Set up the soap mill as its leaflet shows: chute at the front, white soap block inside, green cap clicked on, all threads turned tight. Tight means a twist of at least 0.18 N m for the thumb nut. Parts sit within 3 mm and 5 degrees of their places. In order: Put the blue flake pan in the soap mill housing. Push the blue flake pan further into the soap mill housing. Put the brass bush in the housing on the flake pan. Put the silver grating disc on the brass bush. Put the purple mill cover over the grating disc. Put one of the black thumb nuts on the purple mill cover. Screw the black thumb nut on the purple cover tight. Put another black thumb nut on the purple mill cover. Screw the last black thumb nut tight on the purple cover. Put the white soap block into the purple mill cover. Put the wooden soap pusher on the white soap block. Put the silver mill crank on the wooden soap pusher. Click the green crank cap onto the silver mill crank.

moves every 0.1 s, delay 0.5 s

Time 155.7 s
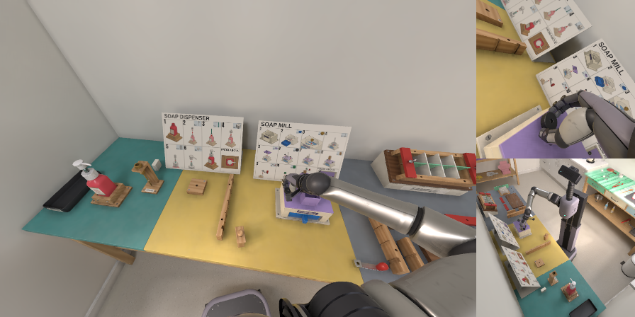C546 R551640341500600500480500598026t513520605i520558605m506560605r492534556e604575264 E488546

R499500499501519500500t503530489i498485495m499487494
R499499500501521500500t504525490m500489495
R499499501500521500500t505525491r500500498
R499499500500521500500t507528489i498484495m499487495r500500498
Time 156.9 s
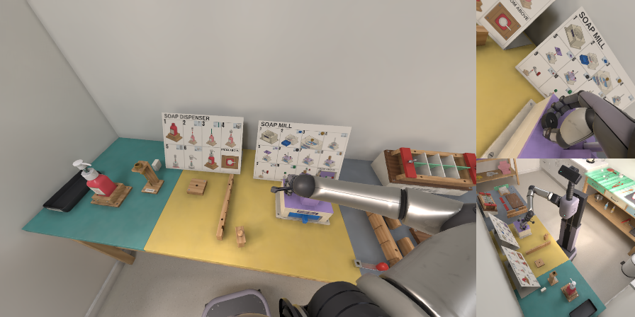C546 R551640341500600500529500596019t508524604i521554605m505556605r492534550e598564276 E488546

R500499499500509500500t514535483r500501499
R500499499500508500500
R500499499500508500500t515535482
R500499499500508500500
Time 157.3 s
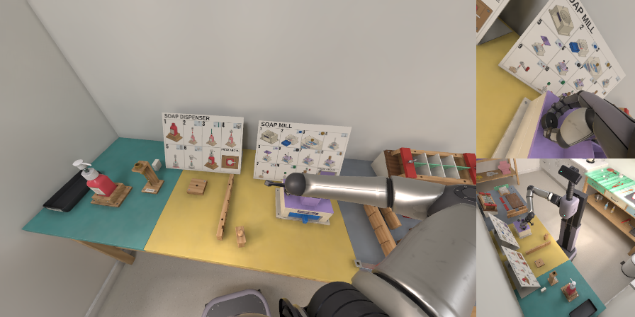C546 R551640341500600500552500586019t507524604i520554605m506556604r492534548e593561282 E488546

R500499499500508500500
R500499499500508500500t516535482i496481492r500501500
R500499500500507500500
R500499500500507500500t517535482m499483493
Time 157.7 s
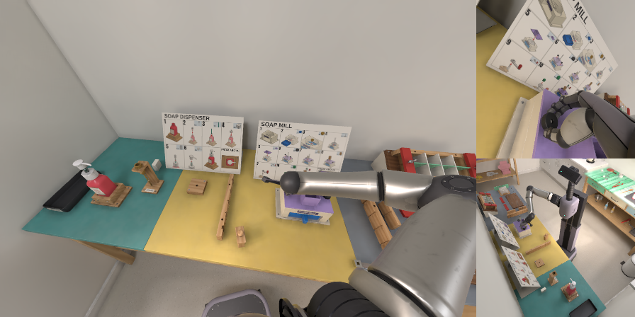C546 R551640341500600500561500579019t507524604i521554605m506556604r492535547e591559284 E488546

R500499499500508500500
R500499499500508500500t518536481
R499499500500508500500
R499499500500508500500
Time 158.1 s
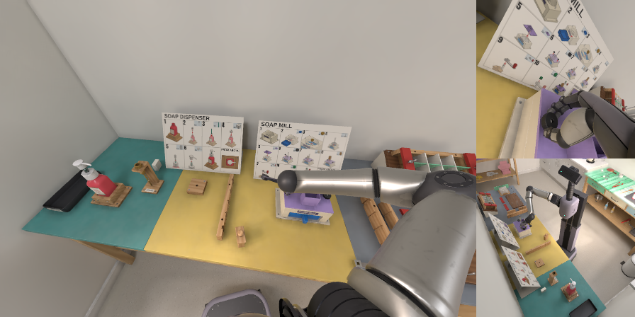C546 R551640341500600500568500574019t507524604i521554605m506556604r492536547e590559286 E488546

R499499500500508499500
R499499499500498500500t518536481m497483492
hold
hold
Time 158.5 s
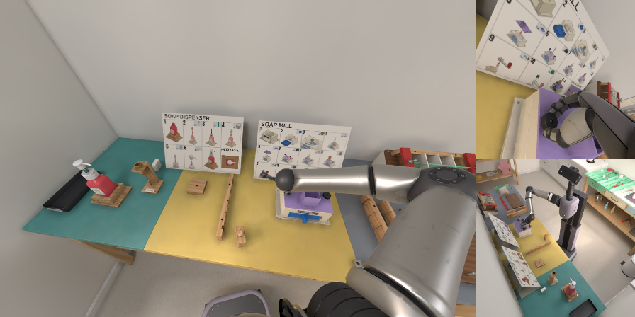C546 R551640341500600500573500568019t508523604i521554605m507556605r492536547e588558288 E488546

hold
Rt517536480i496480491m501485493
R499499500t511522493i497488496m501492497
Rt501502500i500499500m500499500
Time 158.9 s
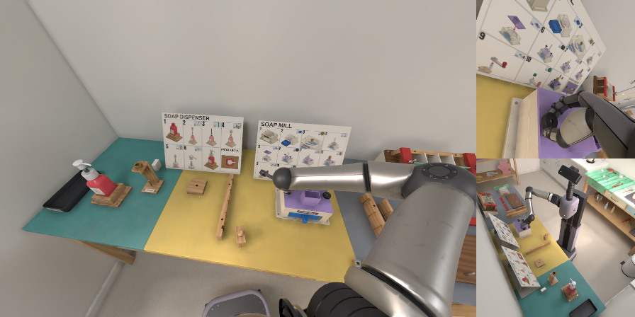C546 R551640341500600500575500566019t508523604i521554605m505556605r492536547e588558288 E488546

Rt500499500i501501500m499501500
Rt500498500i501502500m499502500
Rt501497500i500503500m499503500
Rt502492500i500507500m500507500r500499502
